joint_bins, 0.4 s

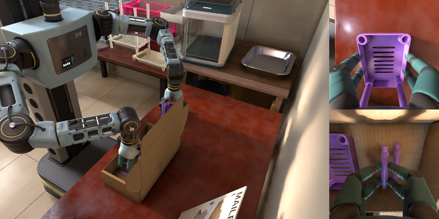R joints 62 36 -73 90 67 -89 140, 499 -156 646, 0 0 -100, 0 -100 0, 7, tips 19 -10 130, 19 13 131, -19 12 130, -19 -11 130. L joints 76 51 -96 100 78 -75 -112, 466 225 636, -1 0 -100, 95 30 0, 83, tips 19 49 131, 19 -50 132, -19 -50 131, -19 49 132. Torso joints 502. Base. Camera 868 -600 1352, -38 70 -61, 87 49 2

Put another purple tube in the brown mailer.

125 127 127 124 126 132 127 0 128 128 128 128 128 128 128 128 128 128 128 128 128 126 128 126 129 128 115 154 128 128 128 128 128 128 128 128 128 128 128 128 128 128 128 128
